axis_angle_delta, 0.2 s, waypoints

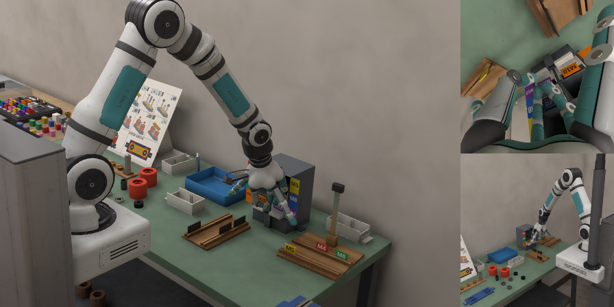R 601 -92 104, 34 -1 -94, 94 -1 34, 13, tips 0 -14 146, 112 -36 130, 8 12 146, -8 12 146, -112 -37 130. Base. Camera -561 -976 852, 69 62 -38, 68 -73 4

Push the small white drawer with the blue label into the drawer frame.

position: 0.3 0.0 -0.1; rotation: -0.46 -0.86 0.21 0.1; gripper: 1.4; thumb: 0.0 0.1 0.0; index: 0.2 0.0 -0.2; middle: 0.0 0.0 0.0; ring: 0.0 0.0 0.0; little: 0.0 0.0 0.0
base: 0.0 0.0 0.0
